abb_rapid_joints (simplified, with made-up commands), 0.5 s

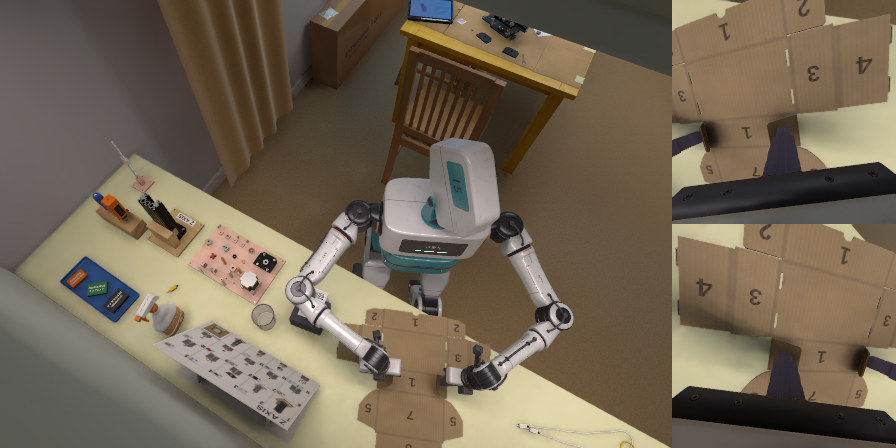R joints 80 36 -84 93 -91 80 -120, 495 -108 766, 1 22 -98, 6 97 22, 0. L joints 77 31 -78 86 87 -85 50, 507 94 767, -2 -22 -97, 6 97 -22, 0. Torso joints 233. Base. Camera 699 -278 2233, -46 -3 -89, -8 100 1
T_ROB_R: MoveAbsJ [80.2,35.6,-83.6,92.8,-91.4,80.1,-120.2], v10, fine, tool0;
T_ROB_R: g_MoveTo 0.0;
T_ROB_L: MoveAbsJ [77.1,30.7,-78.1,86.4,87.0,-84.6,50.5], v10, fine, tool0;
T_ROB_L: g_MoveTo 0.0;
Set_torso [233.0];
Set_base [0.0,0.0,0.0];

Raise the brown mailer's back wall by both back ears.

T_ROB_R: MoveAbsJ [81.0,31.3,-83.7,91.8,-92.1,80.6,-116.3], v60, fine, tool0;
T_ROB_R: g_MoveTo 0.5;
T_ROB_L: MoveAbsJ [78.2,27.0,-78.9,85.7,86.6,-84.6,53.7], v60, fine, tool0;
Set_base [-0.2,0.0,0.0];
